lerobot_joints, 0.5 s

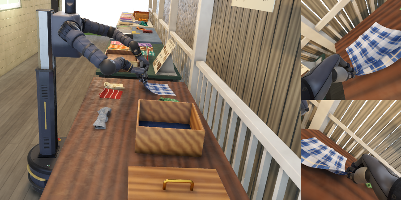R joints 56 33 -87 111 -4 -79 89, 560 -80 84, 40 -1 -91, 91 -2 40, 0, tips 15 42 125, 25 50 126, 3 44 123, -10 43 56, -22 42 51. L joints 74 42 -91 101 48 -66 67, 568 161 84, -12 0 -99, -99 2 12, 0, tips 13 -41 126, 23 -48 125, 5 -47 126, -10 -43 56, -22 -42 51. Torso joints 695. Base. Camera 325 -2143 686, 13 93 -33, 99 -11 8
{"right_j1.pos": 55.5, "right_j2.pos": 33.3, "right_j3.pos": -86.9, "right_j4.pos": 111.3, "right_j5.pos": -3.7, "right_j6.pos": -78.9, "right_j7.pos": 88.6, "right_grip.pos": 0, "right_thumb_x.pos": 14.7, "right_thumb_y.pos": 42.1, "right_thumb_z.pos": 124.6, "right_index_x.pos": 25.1, "right_index_y.pos": 49.8, "right_index_z.pos": 125.6, "right_middle_x.pos": 3.2, "right_middle_y.pos": 43.7, "right_middle_z.pos": 123.4, "right_ring_x.pos": -10.0, "right_ring_y.pos": 43.1, "right_ring_z.pos": 56.0, "right_little_x.pos": -21.8, "right_little_y.pos": 41.7, "right_little_z.pos": 51.1, "left_j1.pos": 73.9, "left_j2.pos": 42.4, "left_j3.pos": -91.0, "left_j4.pos": 101.1, "left_j5.pos": 48.0, "left_j6.pos": -66.5, "left_j7.pos": 67.0, "left_grip.pos": 0, "left_thumb_x.pos": 13.1, "left_thumb_y.pos": -40.9, "left_thumb_z.pos": 125.8, "left_index_x.pos": 22.7, "left_index_y.pos": -47.9, "left_index_z.pos": 124.9, "left_middle_x.pos": 4.6, "left_middle_y.pos": -46.6, "left_middle_z.pos": 125.7, "left_ring_x.pos": -9.7, "left_ring_y.pos": -42.6, "left_ring_z.pos": 55.9, "left_little_x.pos": -22.0, "left_little_y.pos": -41.7, "left_little_z.pos": 50.7, "t1.pos": 695.4, "forward.pos": 0.0, "left.pos": 0.0, "turn_left.pos": 0.0}

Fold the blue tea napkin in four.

{"right_j1.pos": 53.3, "right_j2.pos": 33.7, "right_j3.pos": -89.7, "right_j4.pos": 112.6, "right_j5.pos": -8.8, "right_j6.pos": -80.1, "right_j7.pos": 92.0, "right_grip.pos": 0, "right_thumb_x.pos": 16.5, "right_thumb_y.pos": 60.6, "right_thumb_z.pos": 117.2, "right_index_x.pos": 20.8, "right_index_y.pos": 38.8, "right_index_z.pos": 121.3, "right_middle_x.pos": 4.9, "right_middle_y.pos": 38.6, "right_middle_z.pos": 120.3, "right_ring_x.pos": -10.1, "right_ring_y.pos": 43.4, "right_ring_z.pos": 55.8, "right_little_x.pos": -21.4, "right_little_y.pos": 41.6, "right_little_z.pos": 51.1, "left_j1.pos": 72.2, "left_j2.pos": 43.3, "left_j3.pos": -91.9, "left_j4.pos": 103.3, "left_j5.pos": 46.4, "left_j6.pos": -66.7, "left_j7.pos": 68.9, "left_grip.pos": 0, "left_thumb_x.pos": 17.0, "left_thumb_y.pos": -64.7, "left_thumb_z.pos": 116.8, "left_index_x.pos": 20.5, "left_index_y.pos": -40.0, "left_index_z.pos": 120.9, "left_middle_x.pos": 4.6, "left_middle_y.pos": -37.7, "left_middle_z.pos": 120.3, "left_ring_x.pos": -9.8, "left_ring_y.pos": -42.2, "left_ring_z.pos": 56.1, "left_little_x.pos": -21.6, "left_little_y.pos": -41.6, "left_little_z.pos": 50.9, "t1.pos": 695.2, "forward.pos": -0.1, "left.pos": 0.0, "turn_left.pos": 0.0}
